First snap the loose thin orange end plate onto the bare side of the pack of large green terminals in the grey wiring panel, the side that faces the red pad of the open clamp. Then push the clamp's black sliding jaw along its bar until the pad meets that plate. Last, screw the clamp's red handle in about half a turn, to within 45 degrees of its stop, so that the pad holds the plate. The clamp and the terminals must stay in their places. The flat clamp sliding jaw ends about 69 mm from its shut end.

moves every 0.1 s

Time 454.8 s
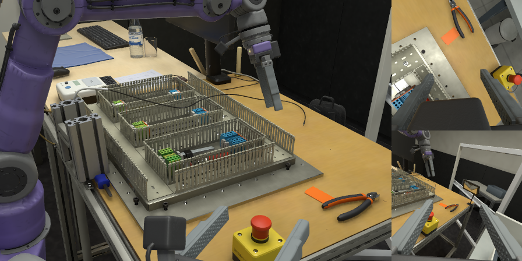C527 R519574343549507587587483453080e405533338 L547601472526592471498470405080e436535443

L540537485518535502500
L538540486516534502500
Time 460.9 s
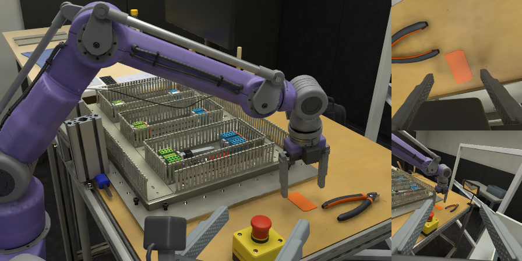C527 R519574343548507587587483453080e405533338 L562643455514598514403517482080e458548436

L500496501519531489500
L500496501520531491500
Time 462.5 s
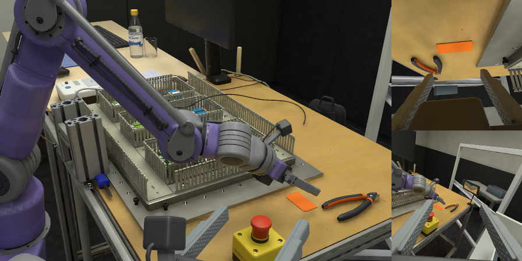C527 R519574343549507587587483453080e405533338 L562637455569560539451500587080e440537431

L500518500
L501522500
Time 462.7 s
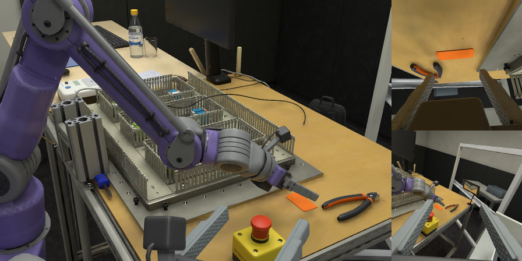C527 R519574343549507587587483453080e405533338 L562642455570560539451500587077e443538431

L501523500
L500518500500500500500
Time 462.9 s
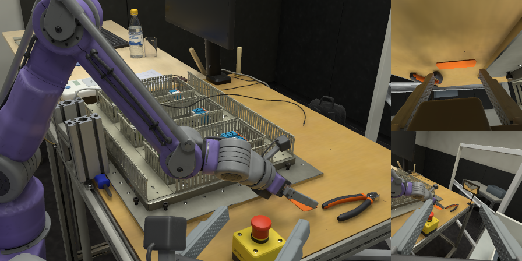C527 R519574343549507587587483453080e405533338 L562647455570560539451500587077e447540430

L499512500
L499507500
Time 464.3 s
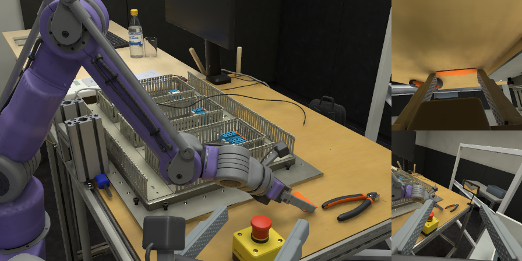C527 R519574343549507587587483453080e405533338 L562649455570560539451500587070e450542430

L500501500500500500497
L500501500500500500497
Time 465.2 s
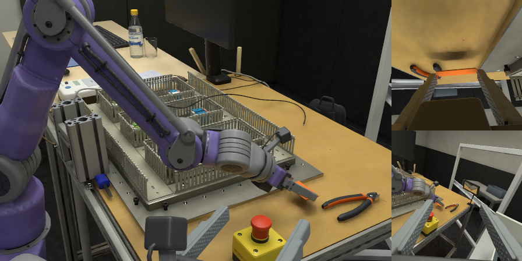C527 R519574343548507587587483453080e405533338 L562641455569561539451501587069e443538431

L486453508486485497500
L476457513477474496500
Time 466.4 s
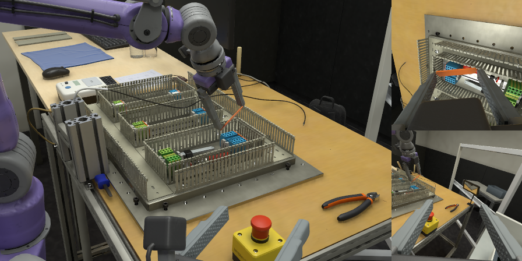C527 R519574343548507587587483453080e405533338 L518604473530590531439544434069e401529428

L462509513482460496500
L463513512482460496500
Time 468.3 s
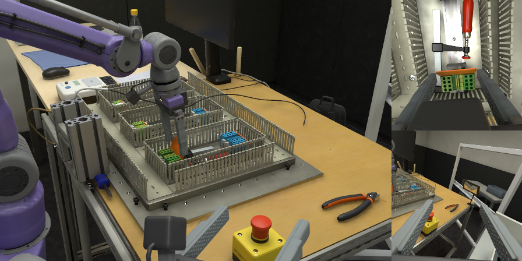C527 R519574343549507587587483453080e405533338 L488628479511599506549500413069e400529422

L496499498497500506500
L495499497497500506500
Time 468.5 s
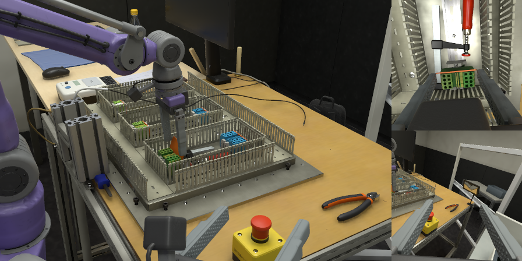C527 R519574343549507587587483453080e405533338 L487628478506600504549500413070e402529423

L495500497497500506500
L496502498497500506500
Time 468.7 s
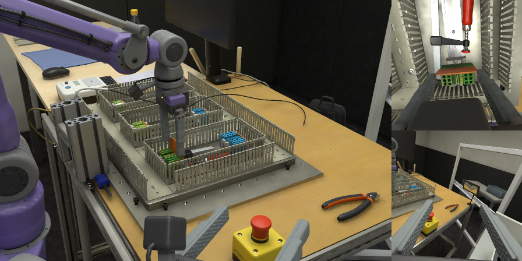C527 R519574343549507587587483453080e405533338 L486628478502600502549500413070e403529424

L498504499498500504500
L500507500
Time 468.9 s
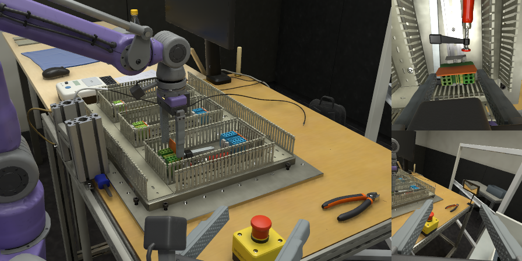C527 R519574343549507587587483453080e405533338 L486629478500600501549501413069e405529425

L503509501
L505511503
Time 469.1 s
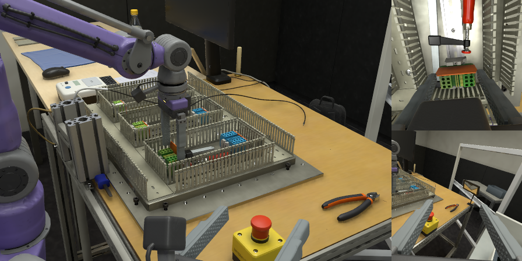C527 R519574343549507587587483453080e405533338 L487631478500600500549501413069e407529426

L504510503
L502508501
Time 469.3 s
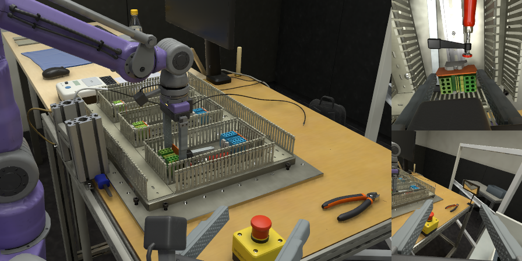C527 R519574343549507587587483453080e405533338 L488633479500600500549501413069e409529427

L501506500
L501504500
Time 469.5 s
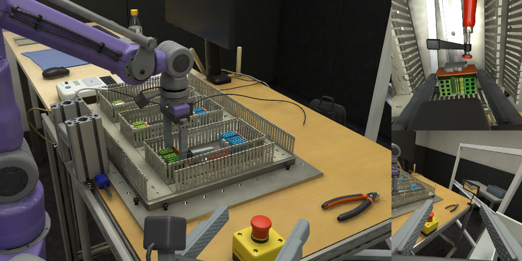C527 R519574343549507587587483453080e405533338 L488635478500600500549501413069e410529428

L500503500
L500503500
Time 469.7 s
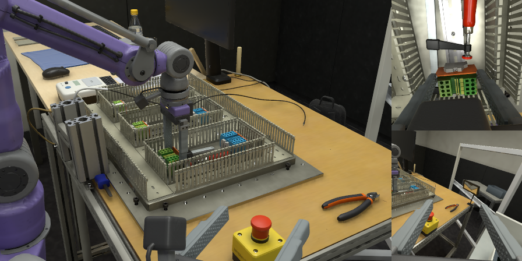C527 R519574343549507587587483453080e405533338 L488635478500600500549500413069e410529428

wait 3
L500501500
L500499500
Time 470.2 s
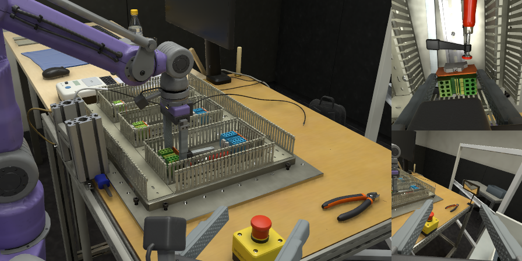C527 R519574343549507587587483453080e405533338 L488635478500600500549500413069e410529428

hold
hold
L500499500500500500508
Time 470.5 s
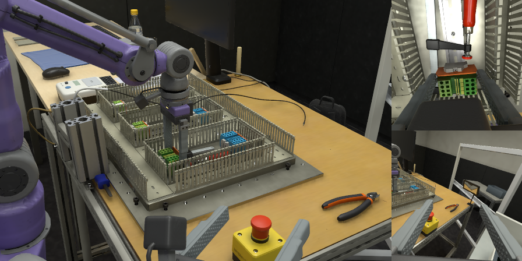C527 R519574343549507587587483453080e405533338 L488635478500600500549500413069e410529428

hold
hold
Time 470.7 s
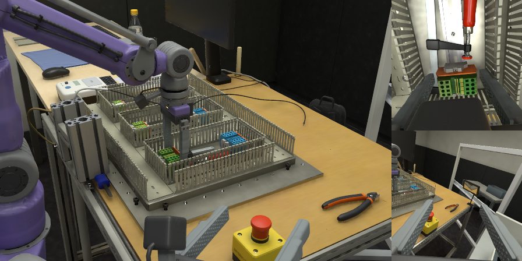C527 R519574343549507587587483453080e405533338 L488635478500600500549500413077e410529428

hold
hold
hold
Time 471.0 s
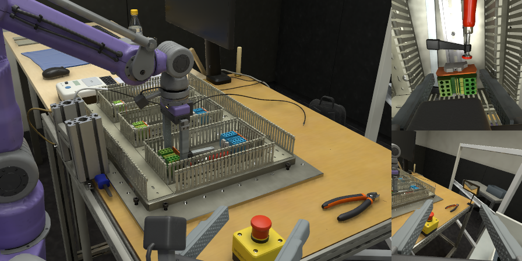C527 R519574343549507587587483453080e405533338 L488635478500600500549500413077e410529428

L501494501
L503487502500500500460
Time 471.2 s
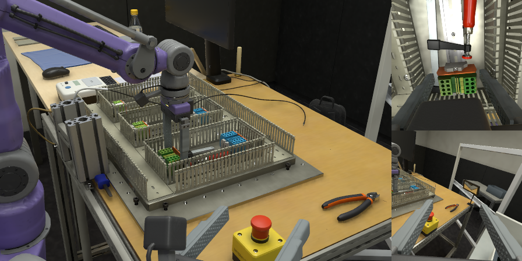C527 R519574343549507587587483453080e405533338 L488633479500600500549500413077e409529428

L507484506500500500460
L512485509500500500460
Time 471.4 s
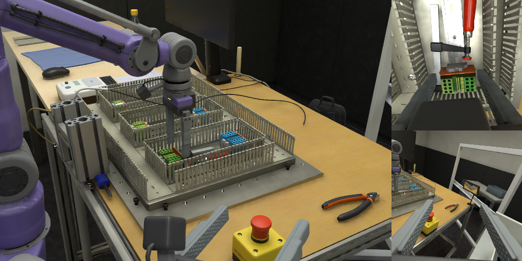C527 R519574343549507587587483453080e405533338 L489630480500600500549500413069e409529428

L516490512500500500460
L518495514500500500460
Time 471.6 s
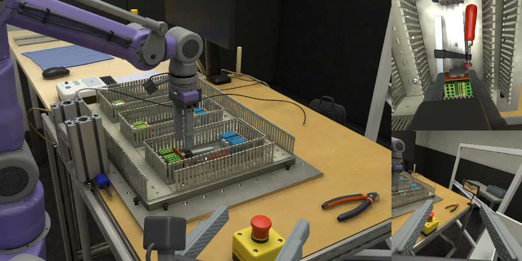C527 R519574343549507587587483453080e405533338 L494627483500600500549500413033e412529429

L519501515500500500460
L518507514
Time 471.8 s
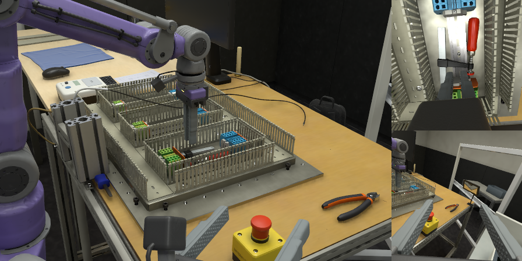C527 R519574343549507587587483453080e405533338 L497628485500600500549500413012e416529432

L515513512
L513517509
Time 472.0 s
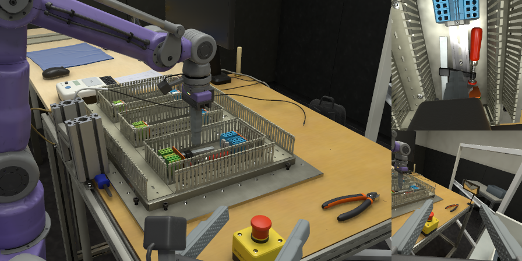C527 R519574343549507587587483453080e405533338 L501631489500600500549500413000e421530435

L509520506
L505522504
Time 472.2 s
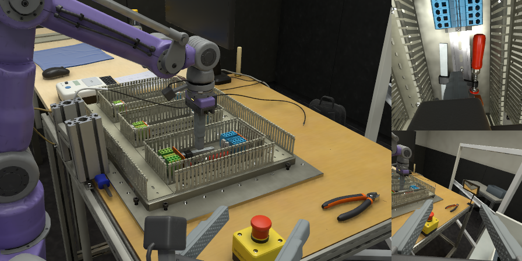C527 R519574343549507587587483453080e405533338 L502635490500600500549500413000e424531437

L502518502
L501512500
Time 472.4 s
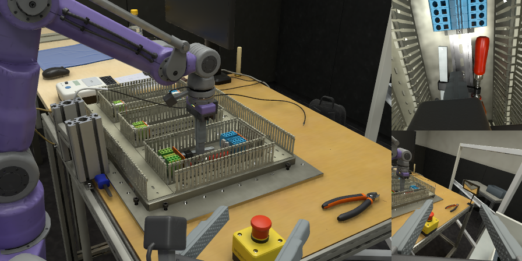C527 R519574343549507587587483453080e405533338 L503639490500600500549500413000e427532439

L500506500
hold
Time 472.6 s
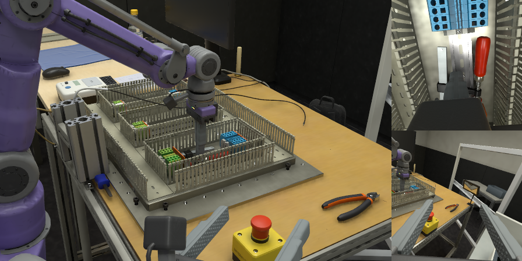C527 R519574343549507587587483453080e405533338 L503640490500600500549500413000e428532439

hold
hold
L497500499
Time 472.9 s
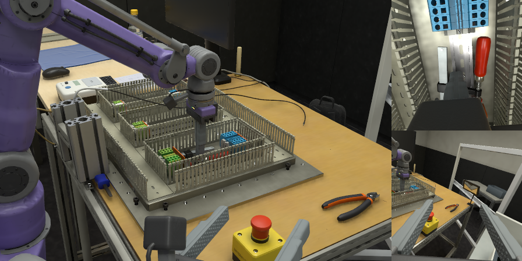C527 R519574343549507587587483453080e405533338 L503640490500600500549500413000e428532439

L495500497
L494500497
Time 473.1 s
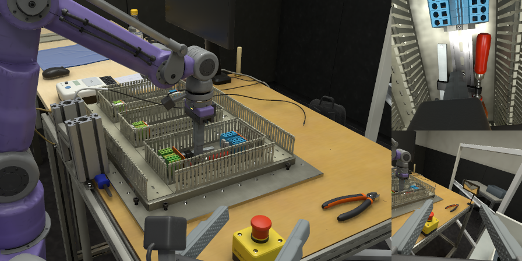C527 R519574343549507587587483453080e405533338 L501640489500600500549500413000e427532438

L493500497
L493500498
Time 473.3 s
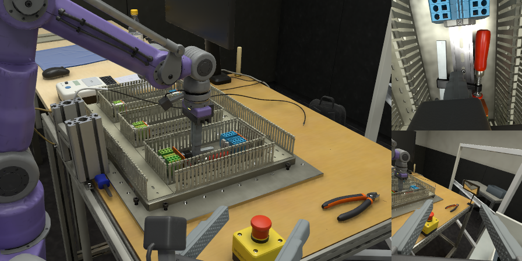C527 R519574343549507587587483453080e405533338 L500640489500600500549500413000e426531438

L493500498
L494500499
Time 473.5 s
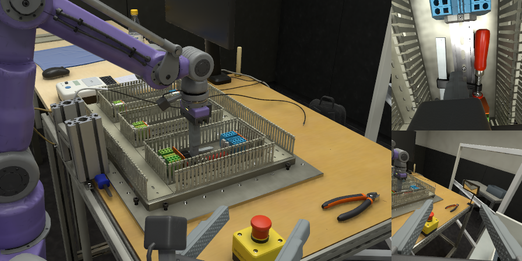C527 R519574343549507587587483453080e405533338 L499641489500600500549500413000e425531437

L495500500
L496500501
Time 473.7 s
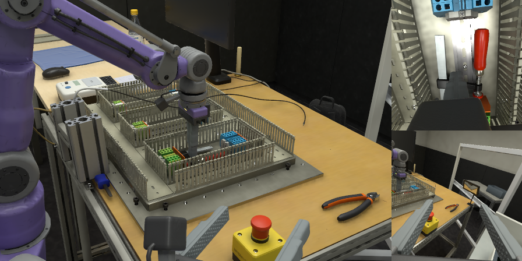C527 R519574343549507587587483453080e405533338 L498641489500600500549500413000e424531437

L496499502
L496499502
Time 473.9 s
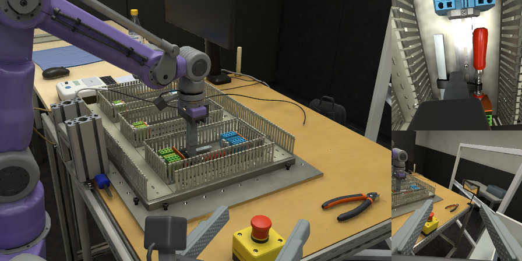C527 R519574343549507587587483453080e405533338 L497640489500600500549500413000e424531437

L496500502
hold
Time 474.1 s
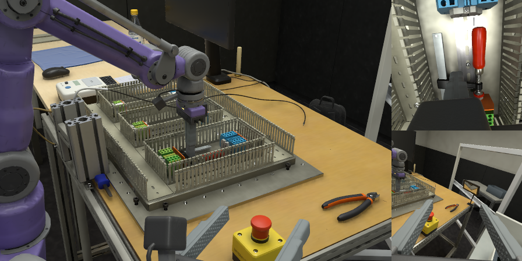C527 R519574343549507587587483453080e405533338 L497641490500600500549500413000e424531437

hold
hold
L502496501
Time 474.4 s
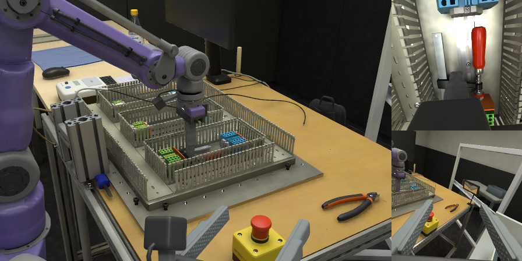C527 R519574343549507587587483453080e405533338 L497641490500600500549500413000e423531437

L506492503501500501528
L512487503503500502500
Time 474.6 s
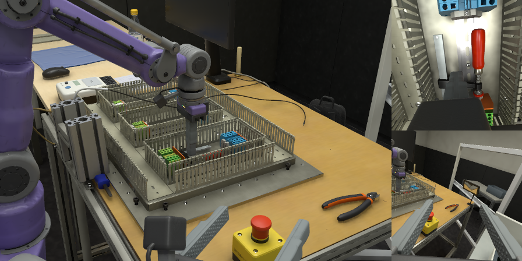C527 R519574343549507587587483453080e405533338 L498639490499600501549501413000e424531437

L517484503504500502500
L521484500505500502500
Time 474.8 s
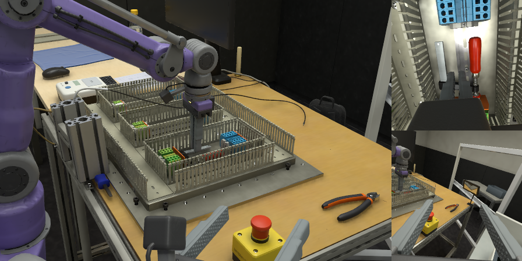C527 R519574343549507587587483453080e405533338 L501635491498600504549504413013e425531437

L522487497505501502500
L522493494506501503500
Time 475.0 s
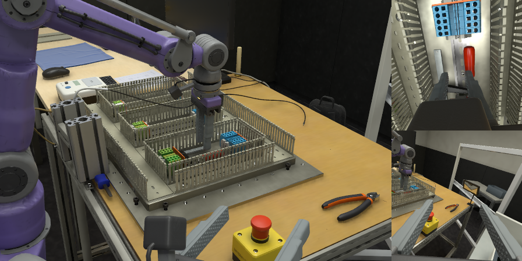C527 R519574343549507587587483453080e405533338 L506632490496600508548509413028e426532437

L521500493506501503500
L516511494505501502500
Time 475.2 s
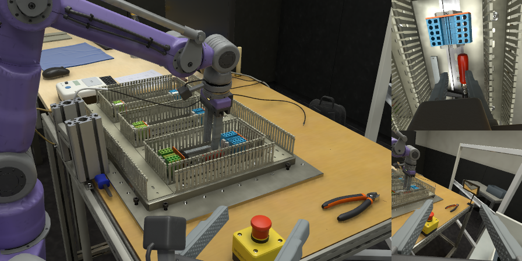C527 R519574343549507587587483453080e405533338 L511632489493599512547514413028e429532438

L509520497503500502500
L504518500
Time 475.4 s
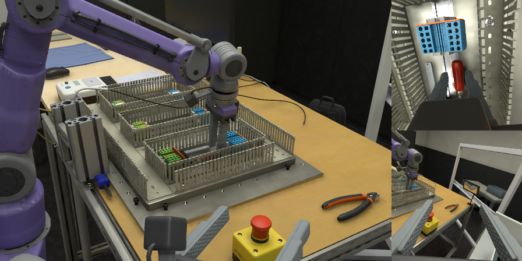C527 R519574343549507587587483453080e405533338 L513636488492599515547517413028e433534439

L501512501
hold
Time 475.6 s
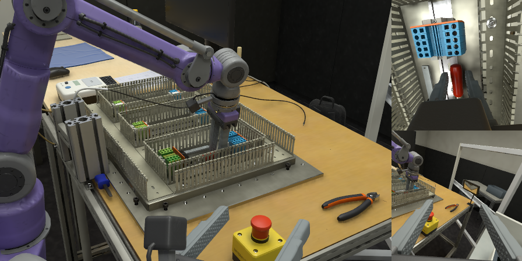C527 R519574343549507587587483453080e405533338 L513639488492599515547517413028e434534440

L499502500
hold
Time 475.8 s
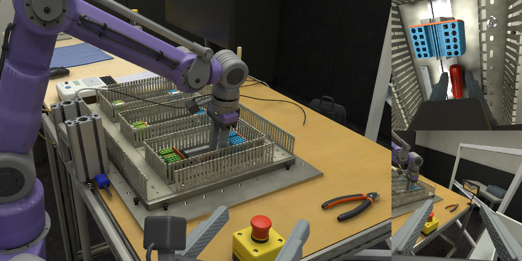C527 R519574343549507587587483453080e405533338 L513640488492599515547517413028e434534440

L500500500
L500499500500500500488
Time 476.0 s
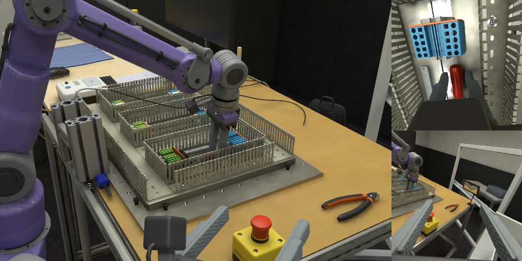C527 R519574343549507587587483453080e405533338 L513640488492599515547517413028e434534440

hold
L500500500
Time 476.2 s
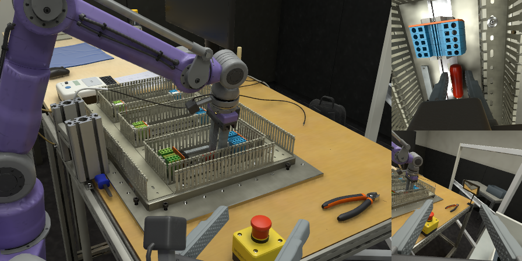C527 R519574343549507587587483453080e405533338 L513639488492599515547517413028e434534440

hold
hold
hold
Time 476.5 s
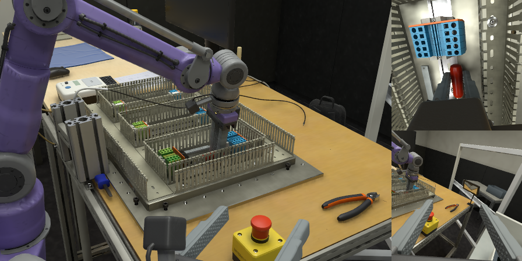C527 R519574343549507587587483453080e405533338 L513639488492599515547517413020e434534440

L500500500498500499494
L501500500492500495500
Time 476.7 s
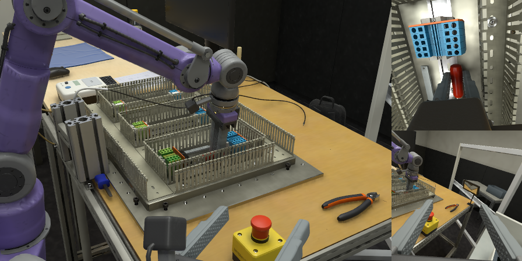C527 R519574343549507587587483453080e405533338 L513639488493599512547514413020e434534440

L500501500484500491500
L500501500478500488500
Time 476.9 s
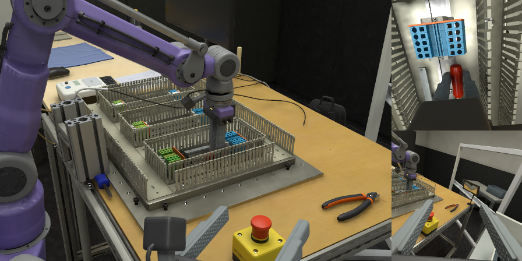C527 R519574343549507587587483453080e405533338 L513639488501600498548498412020e433534441

L500501500474500486500
L501501499473500486500
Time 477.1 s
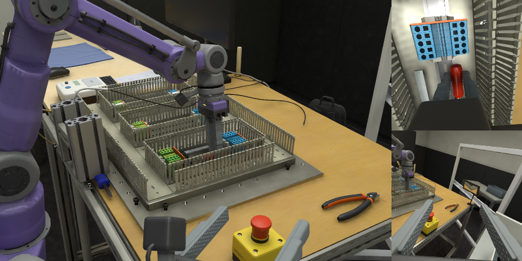C527 R519574343549507587587483453080e405533338 L513639488512597478547475415020e433534444

L501501500475500487500
L500501500479501488500
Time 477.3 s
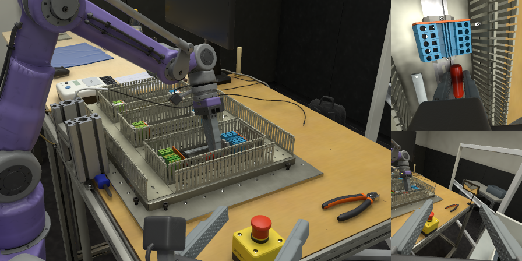C527 R519574343548507587587483453080e405533338 L513639488519592465544460420020e435536448

L500501500483501491500
L500501500490501495500
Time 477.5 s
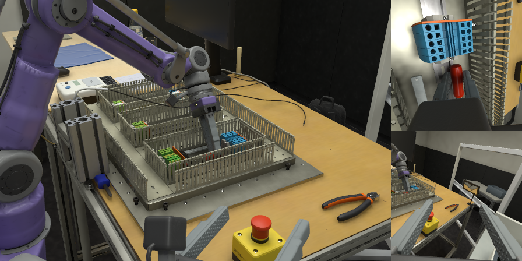C527 R519574343548507587587483453080e405533338 L513639488526583451540445427020e437537453

L500501500497500499515
L500501500500500500506
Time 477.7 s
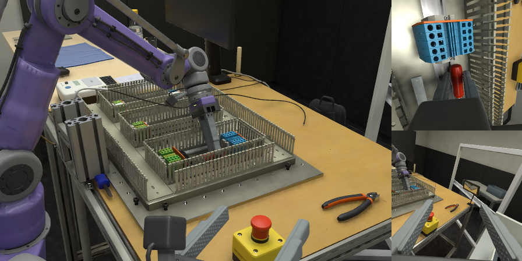C527 R519574343549507587587483453080e405533338 L513639488527583451540444427020e437538454

hold
hold
